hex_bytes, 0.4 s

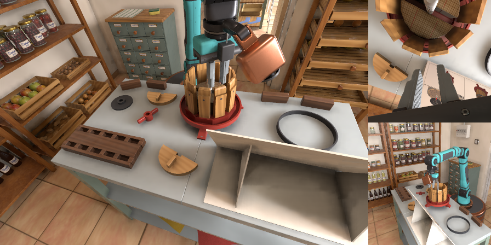R 61 285 409, 0 100 0, 94 0 34, 24. Camera 508, -8 74 67, 99 10 0

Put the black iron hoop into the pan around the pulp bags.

6BCC16AD580E816BC4C84
